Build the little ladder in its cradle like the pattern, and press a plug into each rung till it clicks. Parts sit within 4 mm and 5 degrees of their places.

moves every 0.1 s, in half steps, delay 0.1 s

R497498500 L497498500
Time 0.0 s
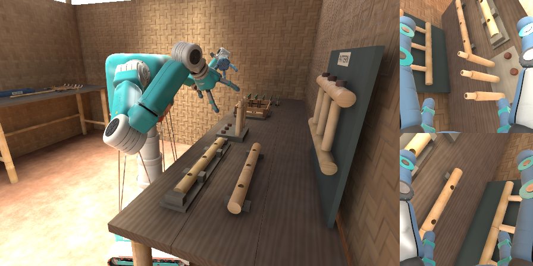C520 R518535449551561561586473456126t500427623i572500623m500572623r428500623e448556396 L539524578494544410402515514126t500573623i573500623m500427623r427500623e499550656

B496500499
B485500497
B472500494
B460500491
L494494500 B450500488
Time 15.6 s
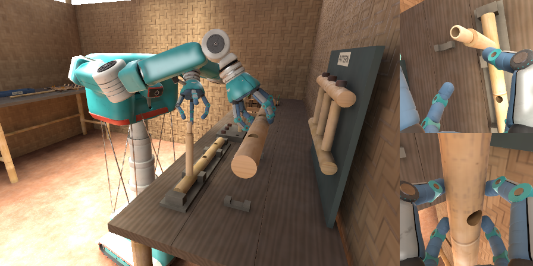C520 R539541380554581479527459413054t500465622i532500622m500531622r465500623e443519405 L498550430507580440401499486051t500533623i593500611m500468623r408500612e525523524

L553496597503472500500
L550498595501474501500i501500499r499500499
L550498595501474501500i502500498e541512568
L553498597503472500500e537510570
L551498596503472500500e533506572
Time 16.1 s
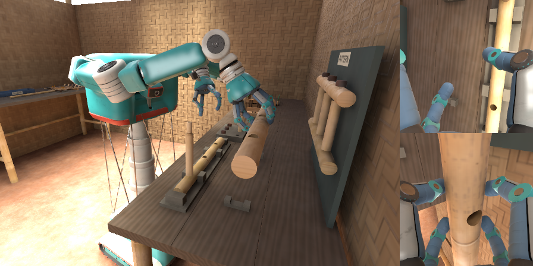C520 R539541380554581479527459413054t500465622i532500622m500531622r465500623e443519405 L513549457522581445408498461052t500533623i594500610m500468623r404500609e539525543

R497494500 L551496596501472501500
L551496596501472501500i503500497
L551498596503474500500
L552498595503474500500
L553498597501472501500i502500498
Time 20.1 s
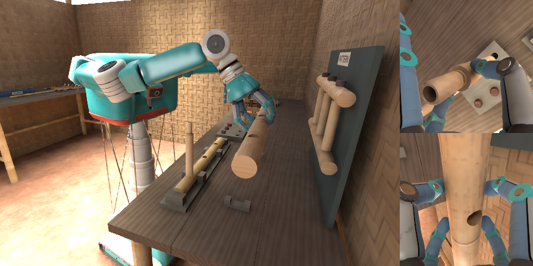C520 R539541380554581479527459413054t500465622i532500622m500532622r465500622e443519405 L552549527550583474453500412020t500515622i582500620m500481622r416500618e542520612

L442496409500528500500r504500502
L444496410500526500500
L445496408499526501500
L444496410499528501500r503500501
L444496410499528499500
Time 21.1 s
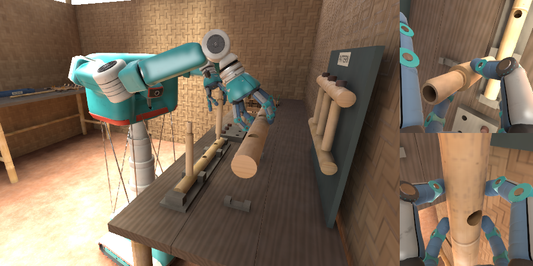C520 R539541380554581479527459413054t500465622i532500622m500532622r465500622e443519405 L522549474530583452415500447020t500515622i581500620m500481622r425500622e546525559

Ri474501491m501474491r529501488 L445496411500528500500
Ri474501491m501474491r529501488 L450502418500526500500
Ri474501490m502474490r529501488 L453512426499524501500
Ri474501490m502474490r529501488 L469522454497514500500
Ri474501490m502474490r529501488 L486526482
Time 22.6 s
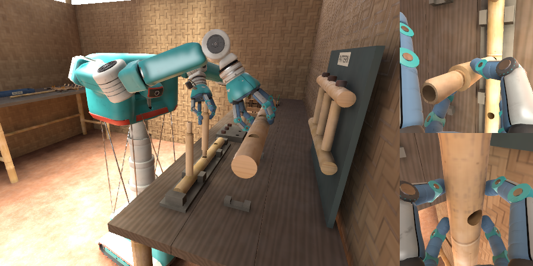C520 R539541380554581479527459413054t500465622i532500623m500532623r465500622e443519405 L508557451518582446405500470020t500515622i581500620m500481622r425500622e536528539

Ri474501489m502474489r529501488 L497514503
Ri474501489m502474489r529501488 L497508503
Ri474501489m502474489r529501488
Ri474501490m502474490r529501488
Ri474501490m502474490r529501488
Ri474501490m502474490r529501488 L499498501t500487493i503500498m500522488
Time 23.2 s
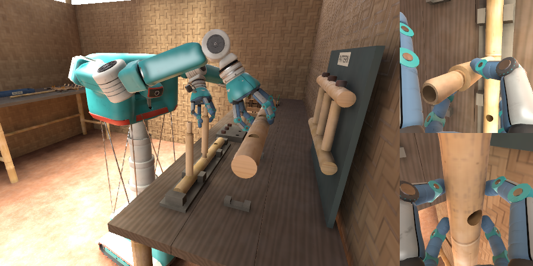C520 R539541380554581479527459413054t500465622i532500623m500532623r465500622e443519405 L508560451518583446405500470020t500515622i581500620m500481622r425500622e536530539

Ri474502490m502474490r529501488 L497508500t500495498i501500499m500508497
Ri474502490m502474490r529501488 L497520500501500499500t500501500i501500500m500499500
Ri474502490m502474490r529501488 L497520500t500502500m500498500
Ri474502489m502474489r529502488 L497514500
Ri474502489m502474489r529502488
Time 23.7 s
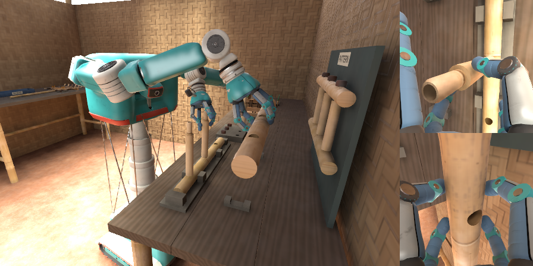C520 R539541380554581479527459413054t500465622i532500623m500532623r465500622e443519405 L508564450518583447405501470025t500518623i580500620m500479623r425500622e536531539

Ri474502490m502474490r529502488 L499500501t500502500i503500498m500499500r496500498
Ri474502490m503474490r529502488
Ri474502489m503474489r529502488 Lr496500498
Ri474502489m503474489r529502488 Lt500502500i508500495m500501500r490500494
Ri474502489m503474489r529502488 Li509500493m500501500r487500492
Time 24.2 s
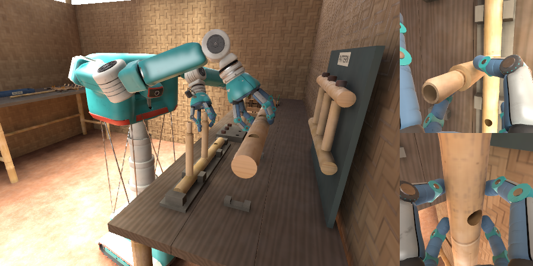C520 R539541380554581479527459413054t500465622i532500623m500532623r465500622e443519405 L508565450518583447405501470028t500520623i583500618m500478623r421500620e536532539

Ri474502489m503474489r529502488 L497494503t500506500i508500494m500496500r487500491
Ri474502489m503474489r529502488 L495478509t500512500i507500494m500489500r490500493
Ri474502489m503474489r529502488 L494456516i506500495m500489500
Ri474502489m503474489r529502488 L496434531r497500497
Ri474502489m503474489r529502488 L501424547500498500500r499500499
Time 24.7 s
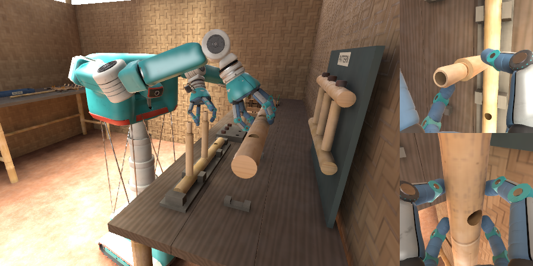C520 R539541380554581479527459413054t500465622i532500623m500532623r465500622e443519405 L507559453518583447405501470048t500531623i595500610m500470623r405500609e536530540

Ri474502489m503474489r529502488 L520444568501488501500r499500499e524480540
Ri474502489m503474489r529502488 L539470583501478501500r497500497
Ri474502489m503474489r529502488 L549490589501474501500r497500497
Ri474502489m503474489r529502488 L554496590501472501500
Ri474502489m503474489r529502488 L552498592501472501500r498500498
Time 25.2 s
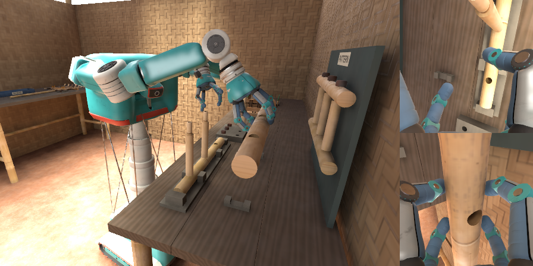C520 R539541380554581479527459413054t500465622i532500623m500532623r465500622e443519405 L516549473526583451411500454052t500533623i596500609m500467623r406500610e543525553

Ri474502489m503474489r529502488 L552498592501474501500
Ri474502489m503474489r529502488 L552498589501474501500
Ri474502489m503474489r529502488 L552498589501474501500
Ri474502489m503474489r529502488 L552498589500474500500
Ri474502489m503474489r529502488 L554498590500474500500
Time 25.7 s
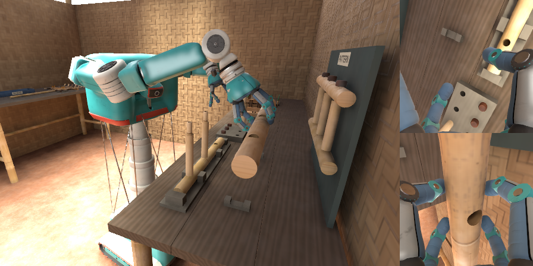C520 R539541380554581479527459413054t500465622i532500623m500532623r465500622e443519405 L532549498536584459425499433052t500533623i596500609m500467623r406500611e548524577

Ri474502489m503474489r529502488 L554498590501474501500
Ri474502489m503474489r529502488 L554498590501474501500
Ri474502489m503474489r529502488 L552498589501474501500
Ri474502489m503474489r529502488 L552498589501474501500
Ri474502489m503474489r529502488 L554498590501474501500
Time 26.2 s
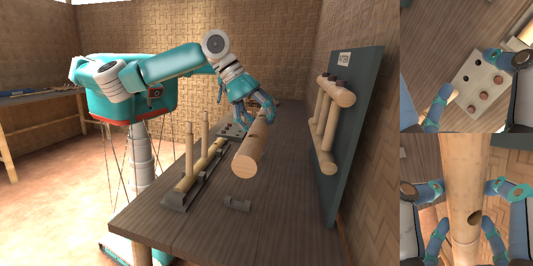C520 R539541380554581479527459413054t500465622i532500623m500532623r465500622e443519405 L547550523544585470444499417052t500533623i596500609m500467623r406500611e545521604

Ri474502489m503474489r529502488 L552498592501474501500
Ri474502489m503474489r529502488 L552498592501472501500
Ri473502489m503474489r529502488 L554498590501472501500
Ri473502489m503474489r529502488 L552498586501474501500
Ri473502489m503473489r529502488 L547498579500478500500
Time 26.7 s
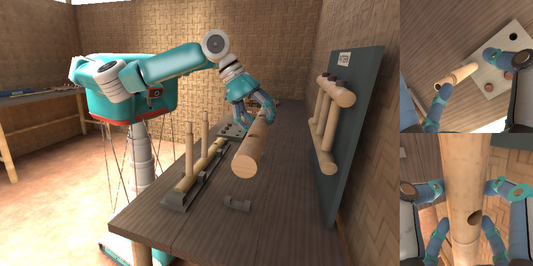C520 R539541380554581479527459413054t500465622i532500623m500532623r465500622e443519405 L562550548548586482467499406052t500533623i596500609m500467623r406500611e532512628

Ri473502489m503473489r529502488 L535498560500484500500
Ri473502489m503473489r528502488 L521496540500488500500
Ri473502489m503473489r528502488 L510496519
Ri473502489m503473489r528502488
Ri473502489m503473489r528502488
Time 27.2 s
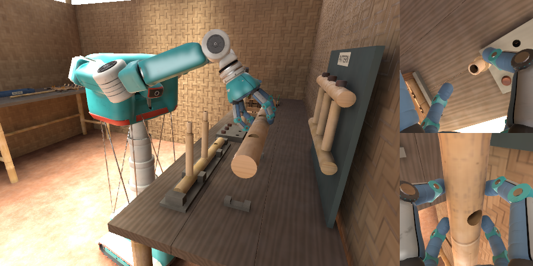C520 R539541380554581479527459413054t500465622i532500623m500532623r465500622e443519405 L569550560550586488478499402052t500533623i596500609m500467623r406500611e522503636

Ri473502489m503473489r528502488
Ri473502489m503473489r528502488 L497500500t500497500m500504500
Ri473502489m503473489r528502489 L497518500t500496500
Ri473502489m503473489r528502489 L497538500t500496500m500504500
Ri473502489m503473489r528502489 L497556500501500499500t500496500m500504500
Ri473502489m504473489r528502489 L497566500t500496500m500504500
Ri473502489m504473489r528502489 L496560502t500496500m500504500
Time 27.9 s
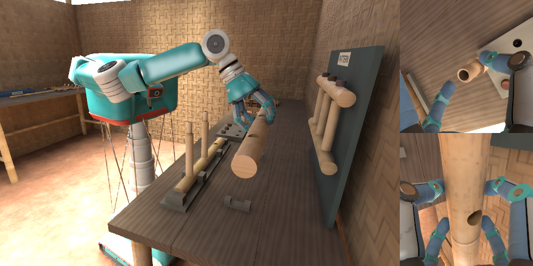C520 R539541380554581479527459413054t500465622i532500623m500532623r465500622e443519405 L569560560550586489478500402042t500527623i596500609m500472623r406500611e524507636

Ri473502489m504473489r528502489 L496546502t500496500m500504500
Ri473502489m504473489r528502489 L497528500t500496500m500504500
Ri473502489m504473489r528502489 L499514501t500496500m500504500
Ri473502489m504473489r528502489 Lt500496500m500504500
Ri473502489m504473489r528502489 L499500501t500496500m500504500
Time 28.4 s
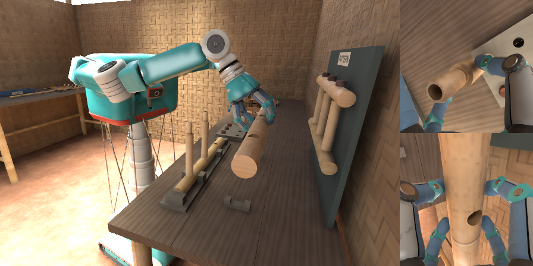C520 R539541380554581479527459413054t500465622i532500623m500532623r465500622e443519405 L569570560551586489478500402030t500521623i596500609m500478623r406500611e525513636

Ri473502489m504473489r528502489 Lt500496500m500504500
Ri473502489m504473489r528502489 L499494501t500496500m500505500
Ri473502489m504473489r528502489 L499478501t500498499m500504498
Ri473502489m504473489r528502489 L497456500t500491495i497500503m500516492r500500499
Ri473502489m504473489r528502489 L496430496t500484490i495500504m500525485r502500502
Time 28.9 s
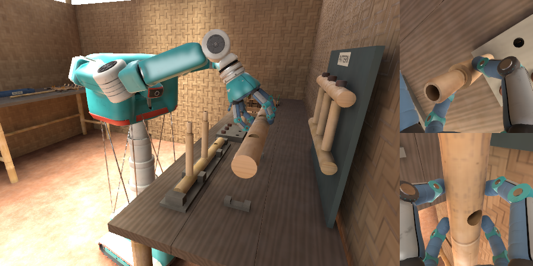C520 R539541380554581479527459413054t500465622i532500623m500532623r465500622e443519405 L569567560550586489478500402023t500518623i596500609m500481623r406500611e525512636

Ri473502489m504473489r528502489 L491412489500502500500t500481489i495500504m500526483r505500504
Ri473502489m504473489r528502489 L477422466500510500500i495500504m500526484r505500504
Ri473502489m504473489r528502489 L461446441500520500500i495500504r505500503
Ri473502489m504473489r528502489 L452470425500526500500i494500504r504500503
Ri473502489m504473489r528502489 L447488418500528500500i494500504r503500502
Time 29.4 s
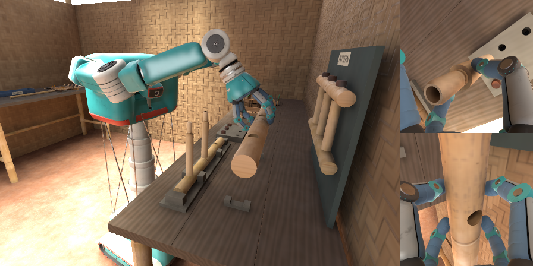C520 R539541380554581479527459413054t500465622i532500623m500532623r465500622e443519405 L563550550549586484468500405020t500516622i589500615m500483622r413500616e528510632

Ri473502489m504473489r528502489 L444496416499528499500i494500504r504500503
Ri473502489m504473489r528502489 L444496416499528499500i494500503r502500501
Ri473502488m504473488r528502489 L442496414500528500500
Ri473502488m504473488r528502489 L444496416500528500500
Ri473502488m504473488r528502489 L445496417500528500500i496500502r497500498
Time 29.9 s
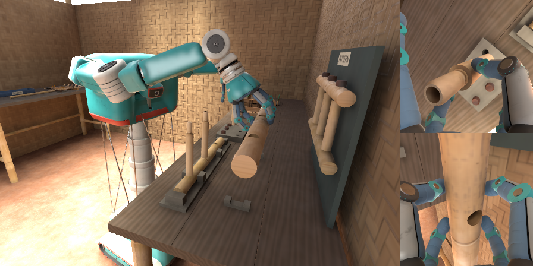C520 R539541380554581479527459413054t500465622i532500623m500532623r465500622e443519405 L548549526543585471444500417020t500516622i580500620m500483622r419500620e542521612

Ri473502489m504473489r528502489 L445496417500528500500
Ri473502489m504474489r528502489 L444496416499528499500
Ri473502489m504474489r528502489 L444496416499528499500
Ri473502489m504473489r528502489 L444496416500528500500
Ri473502489m504473489r528502489 L444498418499528501500
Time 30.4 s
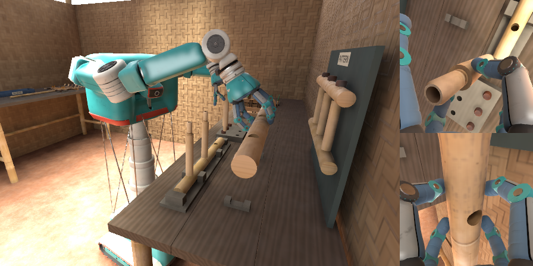C520 R539541380554581479527459413054t500465622i532500623m500531623r465500622e443519405 L533549502534585461424501435020t500516622i576500622m500483622r418500619e548525585

Ri473502489m504473489r528502489 L449504425499526501500
Ri473502489m504473489r528502489 L457514437500524500500
Ri473502489m504473489r528502489 L472522459
Ri473503489m504473489r528502489 L488526484
Ri473503489m504473489r528502489 L496516499
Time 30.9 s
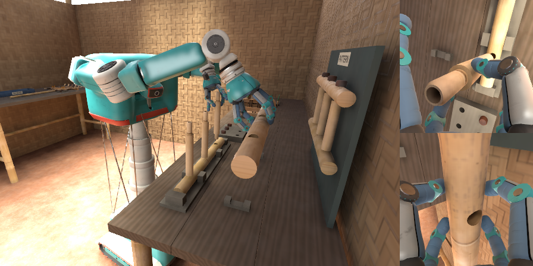C520 R539541380554581479527459413054t500465622i532500623m500531623r465500622e443519405 L522553485526586455413501450020t500516622i576500622m500483622r418500619e547528567

Ri473503489m504473489r528502489
Ri473503489m504473489r528503489
Ri473503489m504473489r528503489
Ri473503489m504473489r528503489 L499498501
Ri473503489m504473489r528503489 L497504503
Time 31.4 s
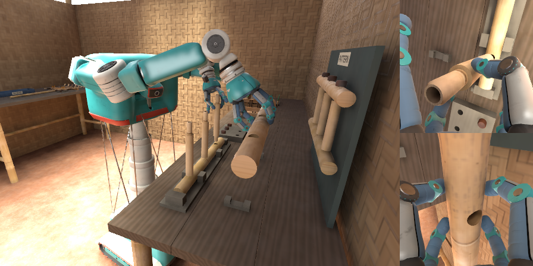C520 R539541380554581479527459413054t500465622i532500623m500531623r465500622e443519405 L522555485526586455413500450020t500516622i576500622m500483622r417500619e547529566

Ri473503488m504473489r528503489 L496512502
Ri473503488m504473489r528503489 L497512500
Ri473503489m504473489r528503489 L499510501500502500500
Ri473503489m504473489r528503489 L497512503
Ri473503489m504473489r528503489 L497514503
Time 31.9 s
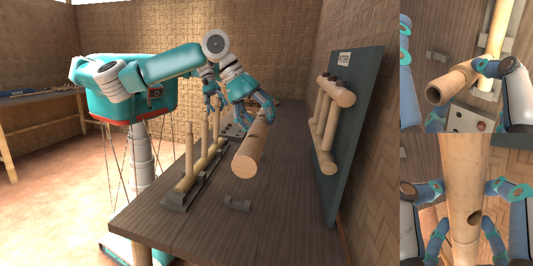C520 R539541380554581479527459413054t500465622i532500623m500531623r465500622e443519405 L522558485526586455413500451020t500516622i576500622m500483622r417500619e546531567

Ri473503488m504473489r528503489
Ri473503488m504473489r528503489
Ri473503488m504473488r528503489 L497496500
Ri473503489m504473489r527503489
Ri473503489m504473489r527503489 L499500501t500486493i499500500m500520489r499500499
Ri473503488m504473488r527503489 L499510501t500495498i499500500m500507497
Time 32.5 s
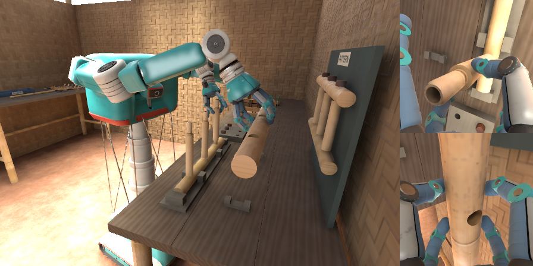C520 R539541380554581479527459413054t500465622i532500623m500531623r465500622e443519405 L522560485526586455413500451020t500516622i576500622m500483622r417500619e546532567

Ri473503488m504473488r528503489 L500518503t500501500i501500500m500499500r499500500
Ri473503488m504473488r528503489 L499518501t500502500i501500500m500498500
Ri473503488m504473488r528503489 L499514501499502501500
Ri473503488m504473488r527503489 L499506501
Ri473503489m504473489r527503490 L497500503500500500500r500500501
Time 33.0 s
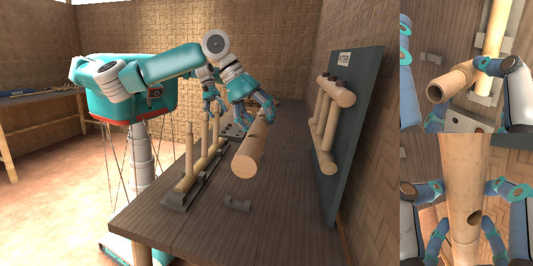C520 R539541380554581479527459413054t500465622i531500623m500531623r465500622e443519405 L522565485525586454413499452025t500519623i576500622m500480622r417500619e546535569

Ri473503489m504473489r527503490
Ri473503488m504473488r527503489 Lr501500500
Ri473503488m504473488r528503489
Ri473503488m504473488r527503489 Lr499500499
Ri473503488m504473488r527503489
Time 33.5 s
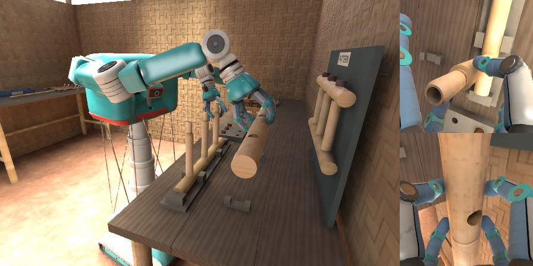C520 R539541380554581479527459413054t500465622i531500623m500531623r465500622e443519405 L522565485525586455413500451026t500519622i576500622m500480622r421500621e546535569

Ri473503488m504473488r527503489 Lt500507502i499500500m500493502r497500498
Ri473503488m504473488r527503489 Lt500525506i498500501m500476506r501500500
Ri473503488m504473488r527503489 Lt500539504i497500501m500458503r504500501
Ri473503488m504473488r527503489 Lt500542498m500456498r504500501
Ri473503488m504473488r527503489 Lt500530495i498500501m500469495r502500500
Ri473503488m504473488r527503489 Lr499500499
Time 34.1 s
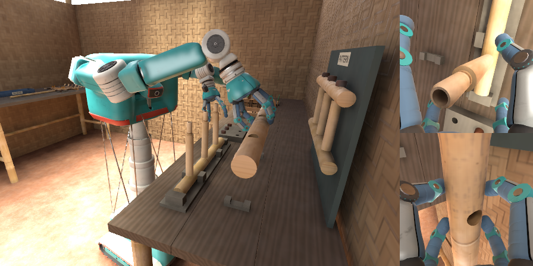C520 R539541380554581479527459413053t500465622i531500623m500531623r465500622e443519405 L522565485525586455413500451100t500557627i574500623m500443627r428500625e546535569

Ri473503488m504473488r527503489 Lr497500498
Ri473503488m504473488r527503489 Lr496500497
Ri473503488m504473488r527503489 L499494501t500496500i496500500m500503500r500500497
Ri473503489m504473489r527503490 L496478507t500488500i488500500m500511500r508500497
Ri473503489m504473489r527503490 L492458515t500488500i489500500m500511500
